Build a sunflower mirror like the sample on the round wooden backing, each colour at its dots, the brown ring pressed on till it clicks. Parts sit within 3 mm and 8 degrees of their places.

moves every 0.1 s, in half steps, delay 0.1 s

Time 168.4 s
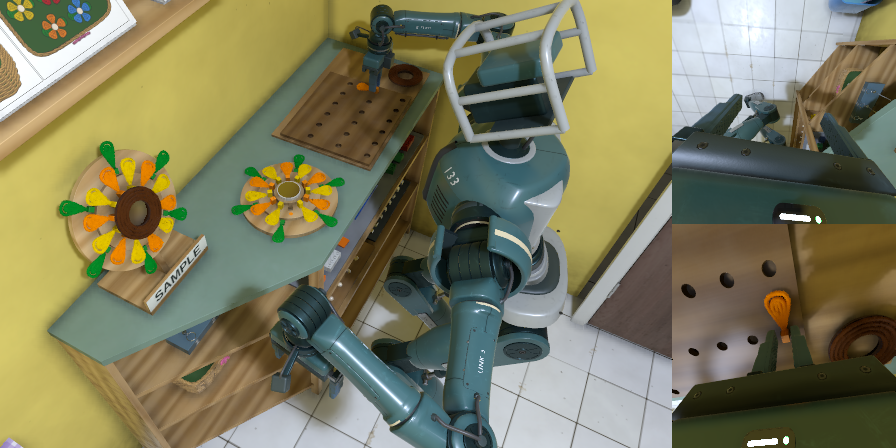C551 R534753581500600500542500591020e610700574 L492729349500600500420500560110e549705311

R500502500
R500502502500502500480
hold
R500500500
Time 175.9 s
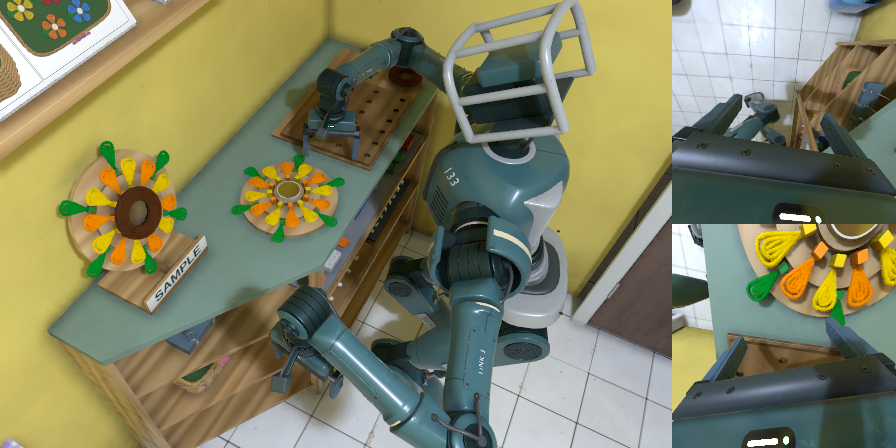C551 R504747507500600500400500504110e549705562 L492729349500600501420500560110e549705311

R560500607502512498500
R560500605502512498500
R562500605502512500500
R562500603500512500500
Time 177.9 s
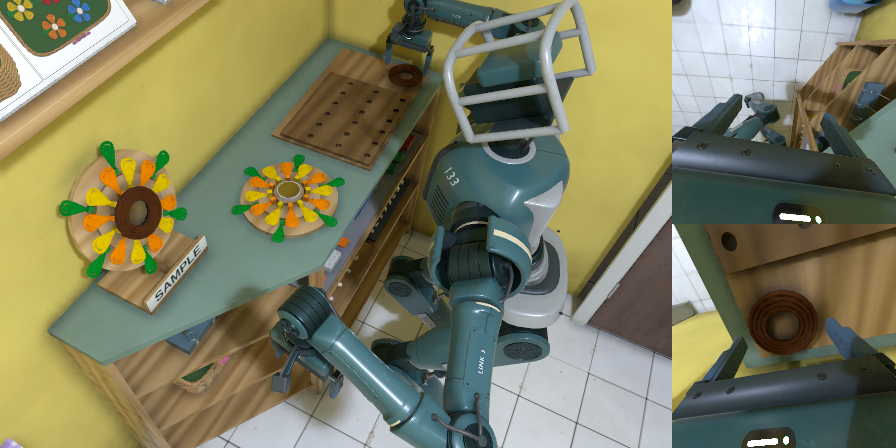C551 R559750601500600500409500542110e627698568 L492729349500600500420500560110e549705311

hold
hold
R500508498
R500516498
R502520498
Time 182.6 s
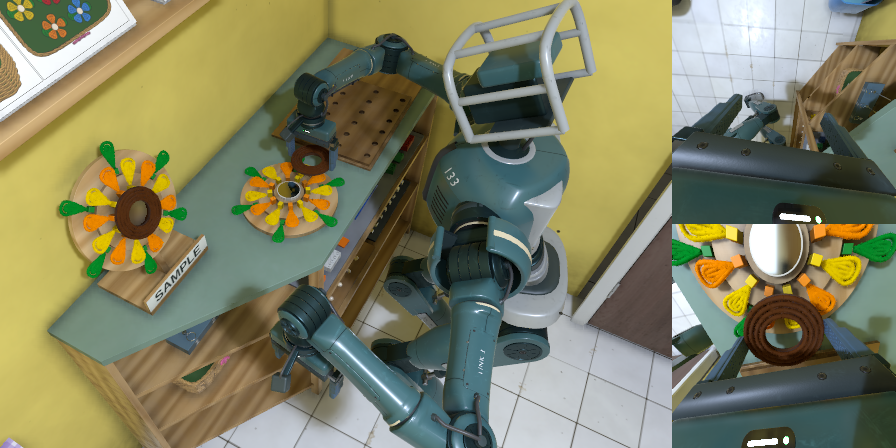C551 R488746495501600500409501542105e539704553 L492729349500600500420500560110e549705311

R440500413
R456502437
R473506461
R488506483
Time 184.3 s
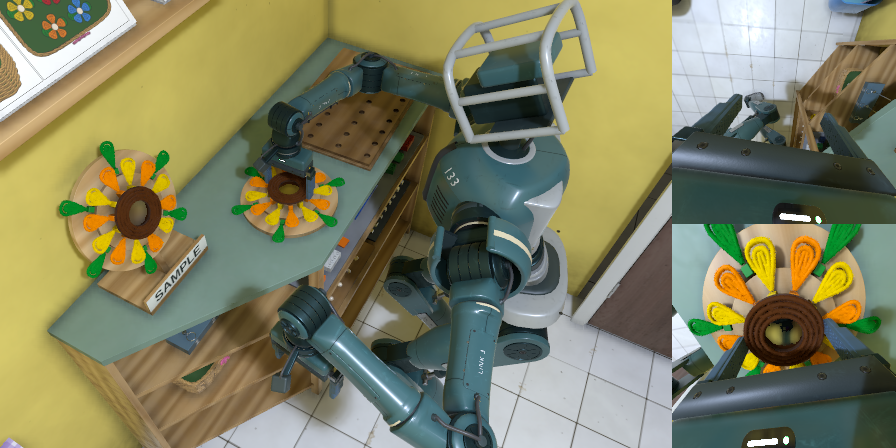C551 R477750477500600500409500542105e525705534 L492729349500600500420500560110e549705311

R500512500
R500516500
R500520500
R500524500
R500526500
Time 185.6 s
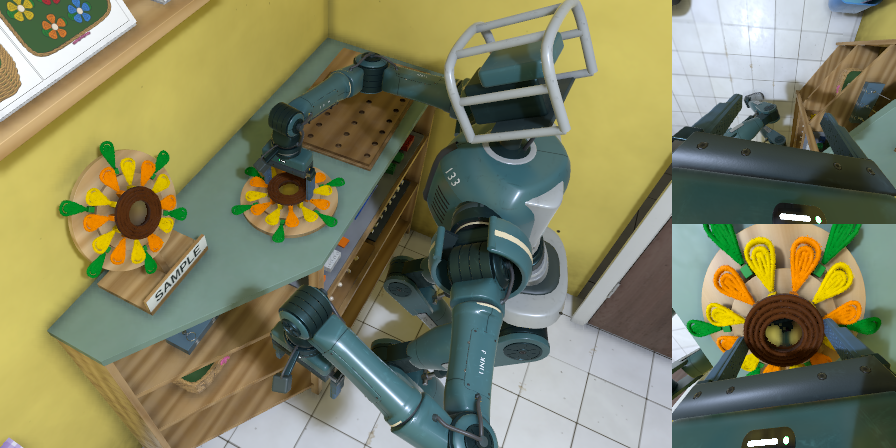C551 R477751477499600500409499542105e525705535 L492729349500600500420500560110e549706311

R500498502
R500494502
R500492502
R500492500
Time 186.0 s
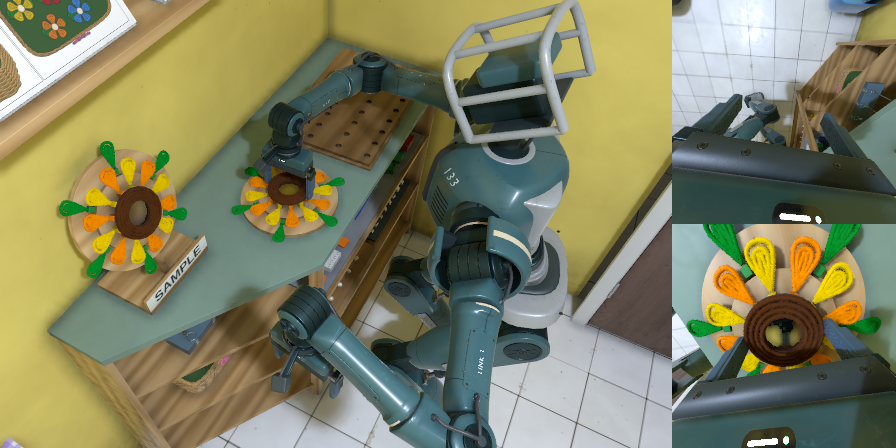C551 R477750477500600500409500542105e525705535 L492729349500600500420500560110e549706311

hold
hold
hold
R502496500
R502500500
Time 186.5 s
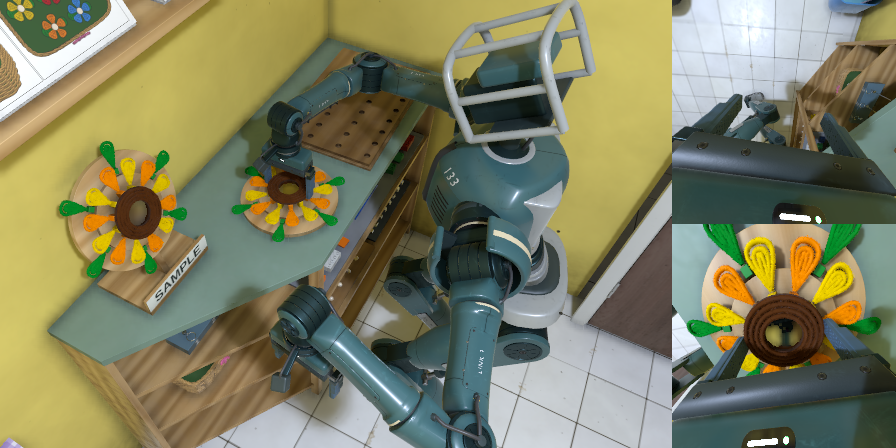C551 R477750477500600500409500542105e525705534 L492729349500600500420500560110e549705311

R500502500
R500502500500500500510
R500502500
R500500500
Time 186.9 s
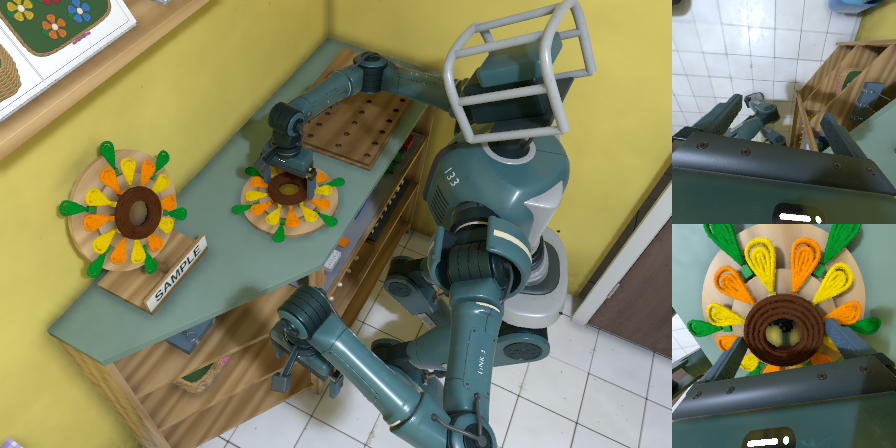C551 R477750477500600500409500542110e525705535 L492729349500600500420500560110e549705311

R500490500
R500476500
R500454500
R502438504
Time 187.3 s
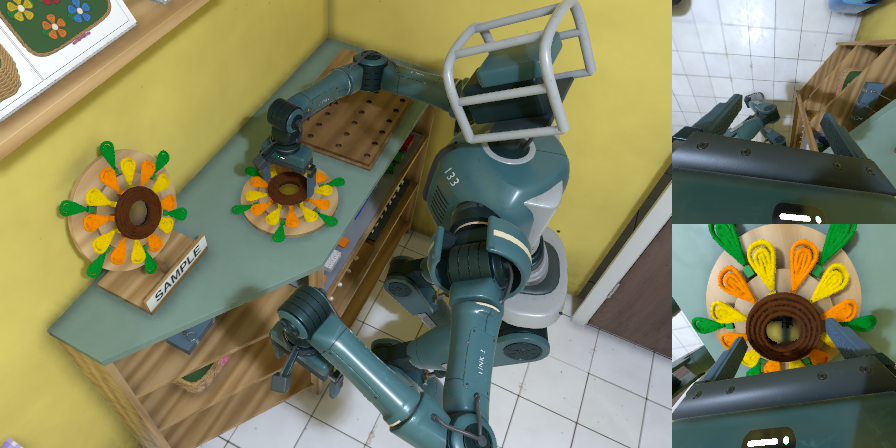C551 R477745477500600500409500542110e525703534 L492729349500600500420500560110e549706311

R510426519e510448515
R519424540e520438530
R528432563e539436551
R536450578e548456562
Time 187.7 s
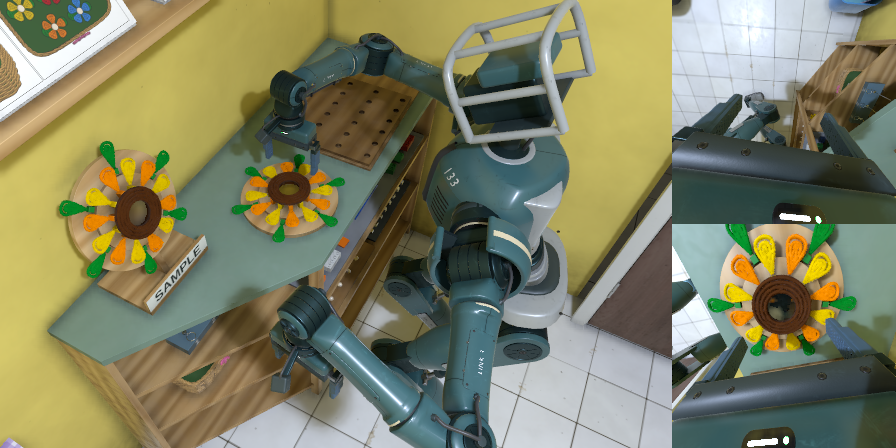C551 R479731483500600500409500542110e527694537 L492729349500600500420500560110e549706311

R539466588e555478568
R541478587e559486565
R536488574e555482553
R527494555e543490539
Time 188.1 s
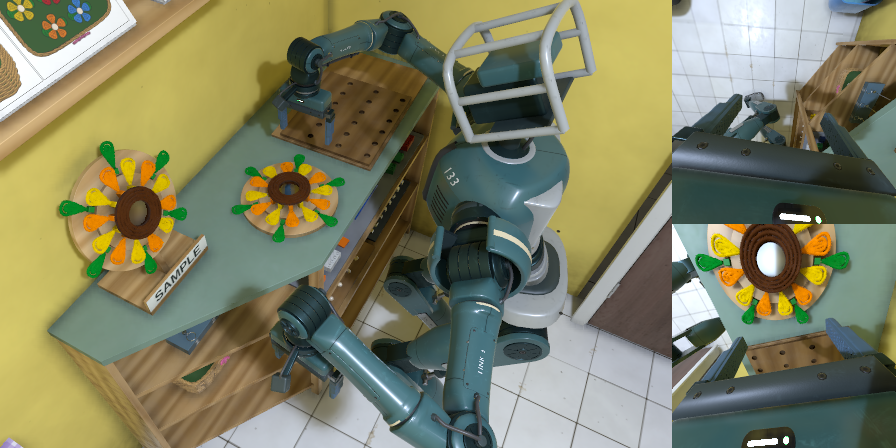C551 R489725502500600500410500543110e542687554 L492729349500600500420500560110e549705311

R512498529e523496519
R503500510
hold
hold
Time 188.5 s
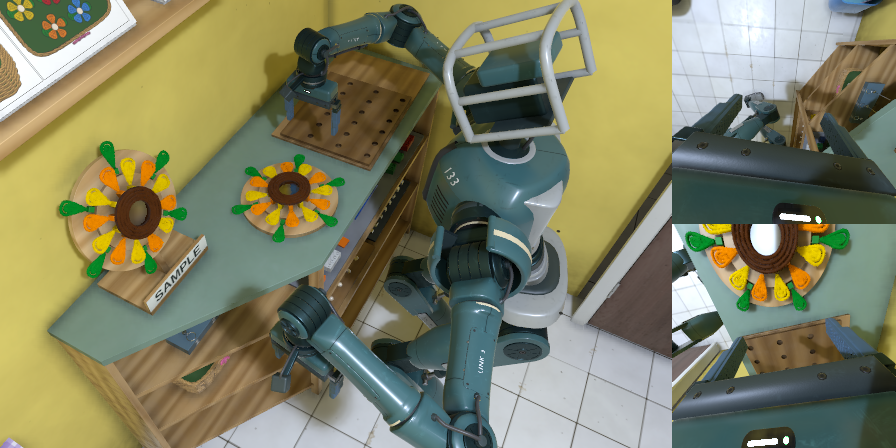C551 R490724506500600500409500542110e544686556 L492729349500600500420500560110e549705311

hold
hold
hold
hold
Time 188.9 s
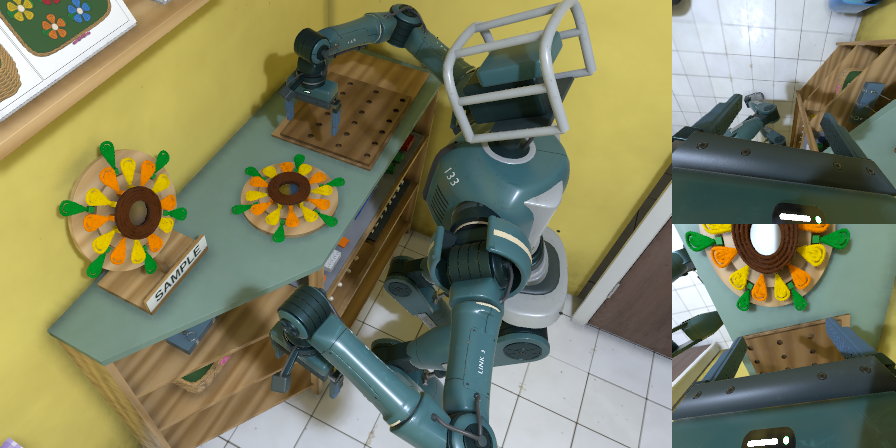C551 R490724506500600500409500543110e544686556 L492729349500600500420500560110e549705311

hold
hold
hold
hold
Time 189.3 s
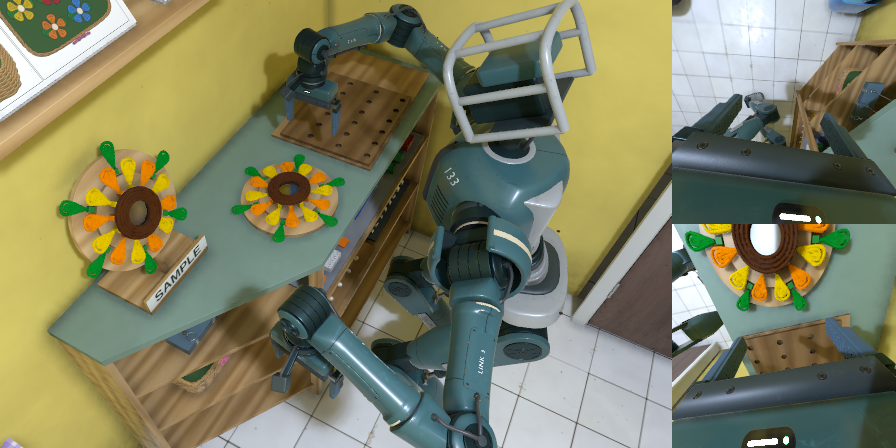C551 R490724506500600500409500543110e544686556 L492729349500600500420500560110e549705311

done
